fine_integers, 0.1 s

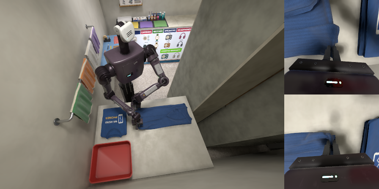R 430 -176 72, 15 -6 -99, -49 -87 -2, 7. L 258 -85 73, 13 -12 -98, -66 -75 0, 7. Base. Camera 705 -299 1212, -43 29 -85, 59 81 -2
42997,-17624,7184,30117,-7876,2431,748,25837,-8486,7326,28691,-10901,2567,719,0,0,0

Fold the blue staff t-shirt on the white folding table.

43481,-16836,9793,30026,-7844,2680,578,26423,-7687,9864,28860,-10830,2549,688,18,10,1
